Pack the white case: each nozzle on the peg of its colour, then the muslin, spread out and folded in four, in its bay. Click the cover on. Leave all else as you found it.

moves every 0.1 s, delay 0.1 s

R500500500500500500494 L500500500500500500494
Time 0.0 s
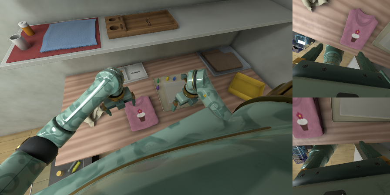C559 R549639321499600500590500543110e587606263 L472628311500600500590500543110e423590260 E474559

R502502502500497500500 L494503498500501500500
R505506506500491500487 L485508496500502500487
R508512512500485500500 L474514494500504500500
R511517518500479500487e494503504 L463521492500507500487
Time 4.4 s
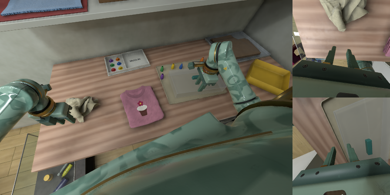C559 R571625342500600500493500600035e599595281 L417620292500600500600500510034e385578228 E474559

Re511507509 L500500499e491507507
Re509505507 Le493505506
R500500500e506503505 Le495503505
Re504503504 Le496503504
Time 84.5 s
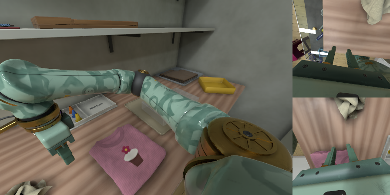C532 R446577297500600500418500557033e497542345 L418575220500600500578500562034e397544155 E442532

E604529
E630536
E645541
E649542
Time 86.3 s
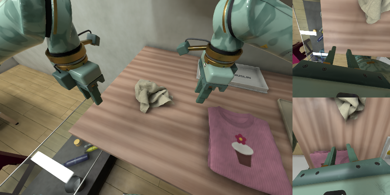C551 R542570310500600500517500599033e606536282 L461569306500600500584500446034e394538298 E508550

R494503508500490500500 L513503521501529500500e511496508
R493503508500489500500e493500505 L513503522501530500500e513498509
R493503509500489500500e493499504 L513503522500531500500e514500510
R494502508501490500500 L513503521500531499500e516503509
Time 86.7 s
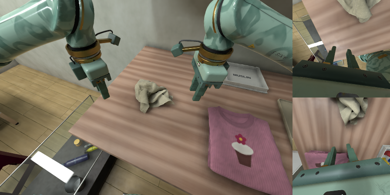C551 R539572314500600499502501600033e602537284 L467570315500600500556500417034e399536301 E508550

R494502508501490500500 L513503522501530499500e515505508
R493502508500489500500 L513503522501531500500e515506508
R494503509500490500500 L513504522501531500500e517506508
R494503509500490501500e492504504 L513504522501530500500e517507508
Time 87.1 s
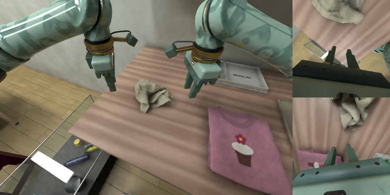C551 R537573318501600499486501599033e598539287 L472572324500600499513499401034e406538305 E508550

R494503508501489501500e494500504 L513503521501530499500e518506507
R493503508501489500500 L513503521501531499500e518506507
R493502509501490500500 L513503522501531500500e519505507
R494503509500490500500 L513504523501531500500e521506507
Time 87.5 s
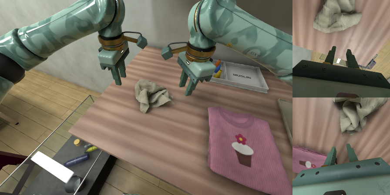C551 R534574322500600500471500596033e595540288 L478574334500600499468499405034e413540308 E508550

R494503508500490500500 L513504522501530500500e521505506
R494502508500489500500e491503503 L513503522501531500500e522505505
R493503508500489500500e492500503 L514503522501531499500e524508504
R493505509501490500500e491503503 L514505523501530499500e525507504
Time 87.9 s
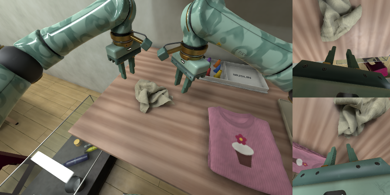C551 R531576325500600499456501590033e591542290 L484575344500600499429499429034e423542311 E508550

R493508510501490500500 L515509526501530500500e529510503
R493511510500490500500 L516511527501528500500
R494511508500493500500 L514512522501522500500
R495509506500495500500 L510509516501515500500e519504500
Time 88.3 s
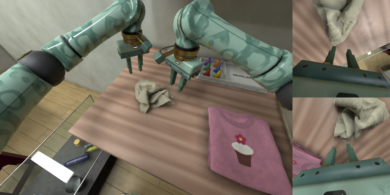C551 R528579330500600500443501582033e586545292 L490579355500600499406499466034e436546312 E508550

R497504502 L504504508501508500500e507499500
R499501500
hold
hold
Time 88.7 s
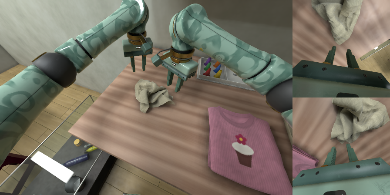C551 R527582331500600499439501579033e584548292 L492582359500600499402499480034e441546312 E508550

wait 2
L500499499
L500499498
hold
L500499499
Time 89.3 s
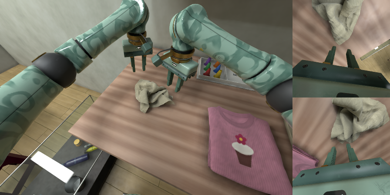C551 R527582331500600500439501579033e584548292 L492582359500600500402500480034e441547312 E508550

hold
hold
Re502496500
Re505486500
Re507477499
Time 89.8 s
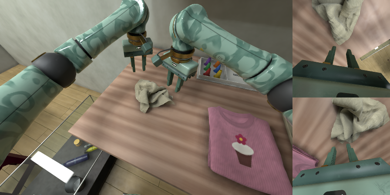C551 R527582331500600499439501579033e584547292 L493581359500600500402500480034e441547312 E508550

R499498500501500501500e507472499
Re506471499
Re504474499
hold
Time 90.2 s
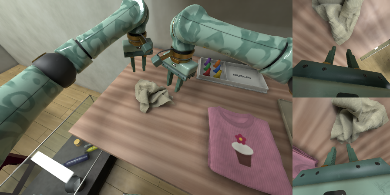C551 R526582332500600500439500579033e587536292 L493582359500600500402500480034e441547312 E508550

hold
hold
hold
R503503501496500505500 L501501499500499500500
R506506503492501510496 L503503498500498500500
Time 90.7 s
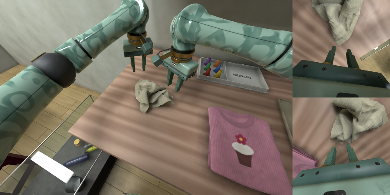C551 R526582332500600500439500579033e587533292 L493581359500600500402500480034e441547312 E508550

R508509506489501515500 L505505497500496500500
R509511506487501518500 L505507496500495500500
R508515505487502518500 L504510496500496500500
R505519504489502516500 L503513497500497500500
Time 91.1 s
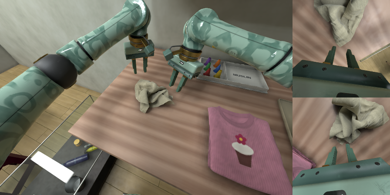C551 R529585334480597485440500580029e591540290 L494584358500600500403500475034e441548312 E508550

R497520498494501509500 L502516498500498500500
R491518493498500503497 L501518499
R488513491 L500517499
R490509492 L500517499
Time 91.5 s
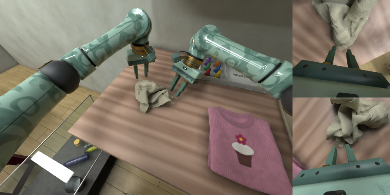C551 R529593334465590475441500581026e591549289 L495591357500600500404500472034e442552311 E508550

R494507495 L500516499
R498507497 L500515499
L500508499
R500502499
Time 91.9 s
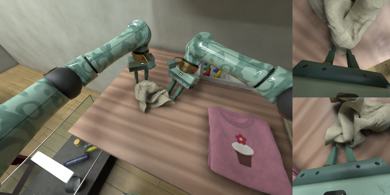C551 R526597332465590475441500581026e591551289 L495598357500600500404500472034e442557310 E508550

hold
hold
L500501500
L500503500
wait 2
R500502500500500499490 L499502501500500500490
R500502500500500499490 L499502501500500500490
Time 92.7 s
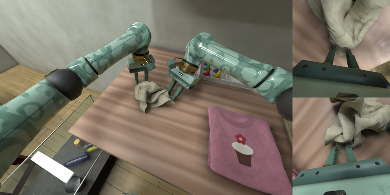C551 R526597332465591475441500581026e591551289 L495599357500600500404500472034e442557310 E508550

R500502500500500500491 L500501500500500499490
R500502499499500500492 L500501499500500500490
R500502499499500500495 L500501499500500500493
L500501500500500500493
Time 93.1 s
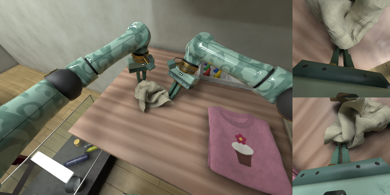C551 R526597332466591475441500581008e591551289 L495599357500600500404500472014e442557310 E508550

L500501500500500500495
hold
hold
hold
R500493499501500499500 L499492498
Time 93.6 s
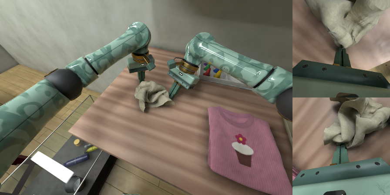C551 R526597332465590475441500581002e591551289 L495599357500600500404500472002e442557310 E508550

R500482497502500498500 L498481496501499500500
R500470494505499495500 L493469488502499499500
R500464489509498491500 L486463478503498499500
R500464486513497488500 L481462471504497499500
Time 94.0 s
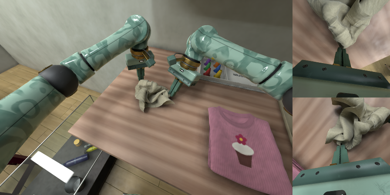C551 R526590330469592478441499581002e592547289 L494591355500600501404501471002e438554311 E508550

R501466485514497486500 L479465466504497499500
R501467484514497486500 L479466465504497499500
R501466484514497487500 L479466466504497499500
R500463482513497489500 L481463466504498499500
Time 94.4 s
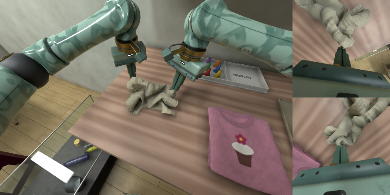C551 R527576325488599497437494578002e595533288 L486576342502600509406505467002e421544310 E508550

R499461480511497490500 L483461468504499499500
R499459478509496492500 L485459469504500499500
R498458476507496494500 L487457471504501499500e484468490
R498456475506497496500 L489455473504502500500e485461487
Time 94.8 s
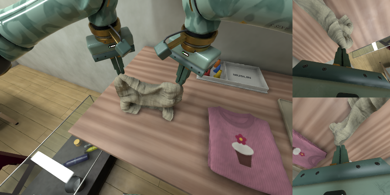C551 R527560316502599515432490573002e594516286 L478560329504599516406509466002e409531306 E508550

R497455474505497498500 L490455474504503500500e486457484
R497455474504497499500 L491455474505503500500
R496458476504497499500 L492458476505503499500
R497467481503498499500 L493466482503503499500e491470482
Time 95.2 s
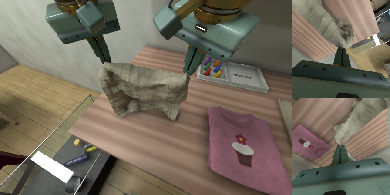C551 R526541306505597523429487569002e593499279 L474541318505597523405512470002e404514300 E508550

R498478487502498499500 L495477488502502500500e493477485
R499489493 L498488494
R500496498
hold
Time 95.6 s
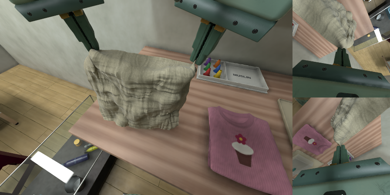C551 R525531300506596527427486566002e592491274 L472531312506596527405514473002e401505295 E508550

L500500499
hold
hold
hold
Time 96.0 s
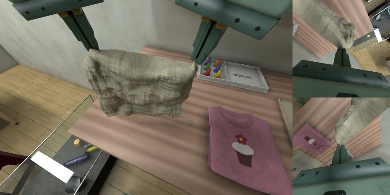C551 R525530300506596527427486567002e592491273 L472531312506596527405514473002e401504294 E508550

hold
hold
hold
hold
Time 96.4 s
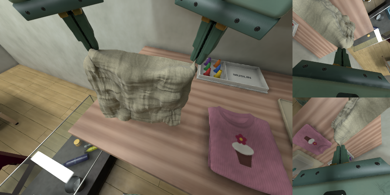C551 R525531300506596527427486567002e592491273 L472531312506596527405514473002e401505294 E508550

hold
hold
hold
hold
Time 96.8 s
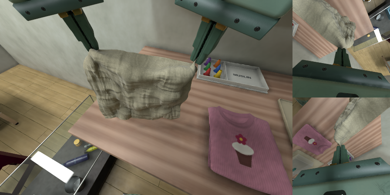C551 R525531300506596527427486567002e592491273 L472531312506596527405514473002e401505294 E508550

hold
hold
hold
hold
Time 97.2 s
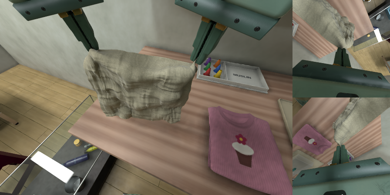C551 R525531300506596527427486567002e592491273 L472531312506596527405514473002e401505294 E508550

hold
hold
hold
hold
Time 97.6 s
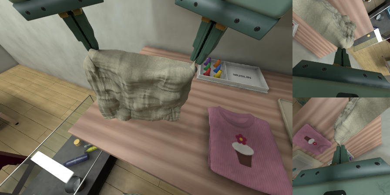C551 R525531300506596527427486567002e592491273 L472531312506596527405514473002e401505294 E508550

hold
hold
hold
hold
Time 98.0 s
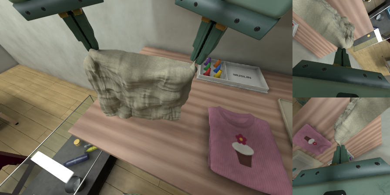C551 R525531300506596527427486567002e592491273 L472531312506596527405514473002e401505294 E508550

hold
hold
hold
R499509495500503500500 L499509495499497499500
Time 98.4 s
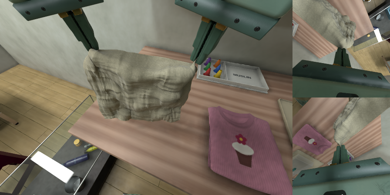C551 R525531300506596527427486567002e592491273 L472531312506596527405514473002e401505294 E508550

R499520492499506501500 L498520492498494499500
R500529497498510503500 L498529498497490498500
R503533507497513504500 L501533508496488497500
R505533518497512504500 L504532518495488498500
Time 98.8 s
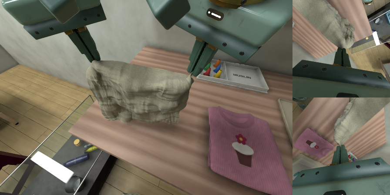C551 R525538298506597525433486573002e593494275 L471538311506597525408515465002e399508295 E508550

R507531525496511504500 L506530525495489499500
R507530529496508503500 L507529529495492499500
R507530529496504502500 L507530529496496500500
R507532529495501501500 L507531529495498501500
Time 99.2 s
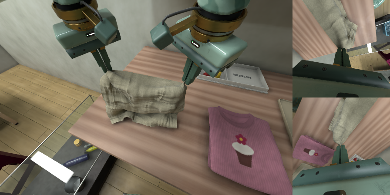C551 R527552308504598518446487583002e595504280 L473552320504598518414513450002e402517300 E508550

R508532529495500501500 L507531529495499501500
R508532529495500501500 L507532530495500501500
R507532528495500502500 L507532529495500501500
R507532529495500502500 L507531529495500501500e519527510
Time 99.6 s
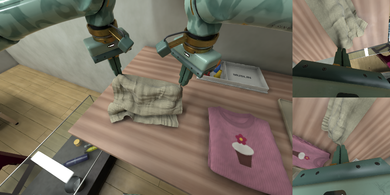C551 R530566320503599510448493585002e595517286 L476566333502600509415507447002e408527305 E508550

R507531529495500501500 L507531529496501501500
R507530529496499501500 L507530530497501501500
R507529529497499501500 L507529530497500501500
R508528530498500501500 L507528530
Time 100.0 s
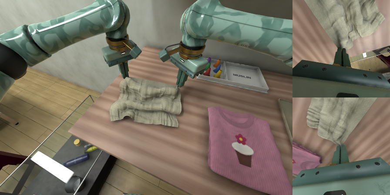C551 R533580333501600502447499585002e592529290 L479580345501600502415502448002e417538309 E508550

R508526530 L507526531500500500500
R507524530 L507524531
R507522529 L507522530
R506516526 L506516526
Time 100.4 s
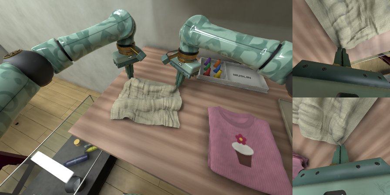C551 R536591346500600499448501585002e585538292 L482592358500600499415500447002e428545312 E508550

R505510521501500500524 L505510521501500500524
R503503512 L503503512
R501499505 L502499505
R500497502 L501497502
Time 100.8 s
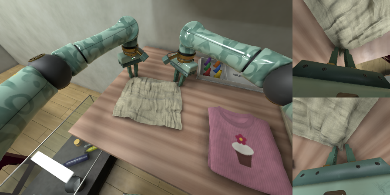C551 R538597355500600499448500585026e579542294 L484597367500600499415499447026e438548312 E508550

R501495502 L500495502
R505488501 L495488503
R510479498500502500503 L490479503500498500503
R512473484501511500500 L482473491500489500500
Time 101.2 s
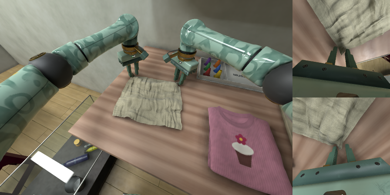C551 R539595356500600500448500585026e579541294 L484595368500600500415500447026e438546312 E508550

R510474468500521500506 L477474476500479500505
R505480456500528500500 L475480463500472500500
R501487451500531500505 L476487456500469500504
R499491449499532500500 L478491454499468500500
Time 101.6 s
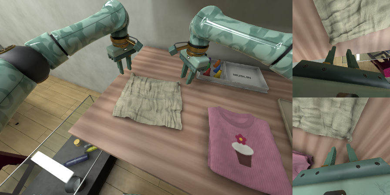C551 R543585345500600501472499596033e592533290 L475585360500600501432501426034e423541311 E508550

R499491450498532500500 L479492454498468500500
R499492460498525500500 L483493463498475500500
R499495472498518500500 L488495474498482500500
R499498485499509500500 L494497487499491500500
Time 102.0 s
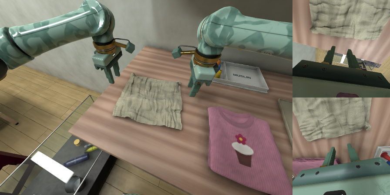C551 R543581325500600501515499599038e603525283 L467582343500600501469501405038e405535305 E508550

L498499495499497500503
hold
hold
hold
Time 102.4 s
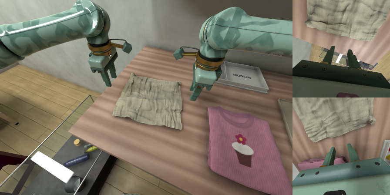C551 R543581321501600500523500597038e604524282 L465581340500600500477500403041e402534303 E508550

hold
R493499503 L509499498
R485500507 L518501497500499500500
R478506510500499501500 L526507496
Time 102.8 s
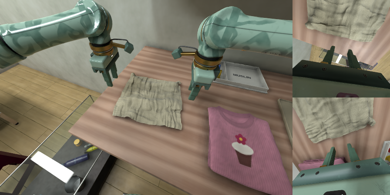C551 R541581322501600500522500597038e603524282 L468581339500600500477500403041e403534304 E508550

R476514510 L528514496500499500500
R484523507500499500500 L519522497
R494528503 L508528499
R499526500 L501527499
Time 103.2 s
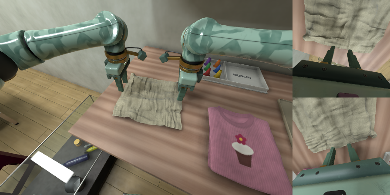C551 R533588326500600499521501598038e595527288 L477588338500600500478500402041e411536307 E508550

R500523499 L500523499
R500519499 L500518499
R500515499 L499514500
R500508500 L500508500
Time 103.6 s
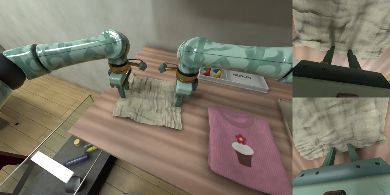C551 R533598326500600500521500598038e595534288 L477598338500600500478500402041e411543307 E508550

R501504499 L500503499500500500497
L500503500500500500496
hold
L499503500500500500503
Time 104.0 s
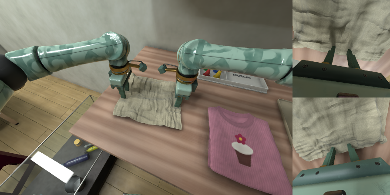C551 R533598326500600500521500598038e595535289 L477599338500600500479500402037e411544307 E508550

hold
hold
R501503499500500500490 L499502500500500500490
R502502499500500500490 L499502500500500500490
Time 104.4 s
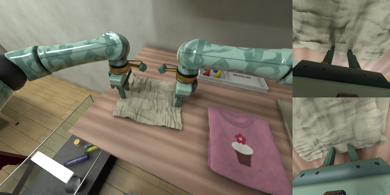C551 R533598326500600500521500598038e595535289 L477599338500600500479500402039e411544307 E508550

R501502499499500500490 L499501500500500500490
R500502500499500500490 L500501500500500500490
R500502500500500499490 L500501500500500500490
R500502499500500500491 L500501500500500500490
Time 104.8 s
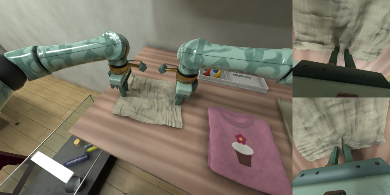C551 R533598326500600500521500598018e595535289 L477599338500600500479500402020e411544307 E508550

R500502499500500500491 L500501500500500500492
R500502500500500500495 L500501499500500500495
R500502500500500500495 L500501499500500500495
L500502499500500500495
